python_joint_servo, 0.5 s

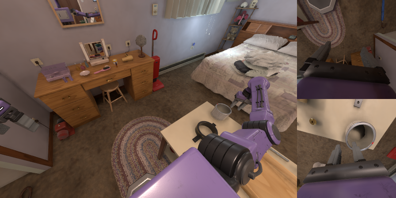R joints 147 115 65 50 -83 -120 42, 165 -826 913, 0 0 -100, 89 46 0, 36. L joints 159 26 19 93 -5 -89 19, 509 269 1149, 0 0 -100, 45 89 0, 94. Torso joints 767. Base. Head -32 47. Camera 118 -42 1483, 58 -36 -73, -53 -85 0
right.servo_j([2.560, 2.000, 1.133, 0.875, -1.455, -2.099, 0.733])
right.gripper.move(0.036)
left.servo_j([2.770, 0.448, 0.334, 1.627, -0.087, -1.560, 0.328])
left.gripper.move(0.094)
torso.move(0.767)
base.move(0.000, 0.000, 0.000)
head.move(-0.558, 0.818)

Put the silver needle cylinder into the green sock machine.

right.servo_j([2.581, 2.013, 1.050, 0.839, -1.484, -1.986, 0.651])
